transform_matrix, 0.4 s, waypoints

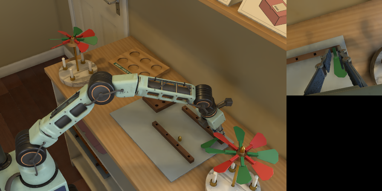R 704 -285 932, 41 0 -91, 0 -100 0, 22. Base. Camera -91 -937 2019, 41 62 -67, 83 -56 -2
matrix: 0.911 -0.001 0.413 0.704 0.000 -1.000 -0.002 -0.285 0.413 0.002 -0.911 0.932; gripper: 0.022
base: 0.000 0.000 0.000

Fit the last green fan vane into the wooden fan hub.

matrix: 0.915 -0.001 0.404 0.706 -0.002 -1.000 0.003 -0.284 0.404 -0.004 -0.915 0.914
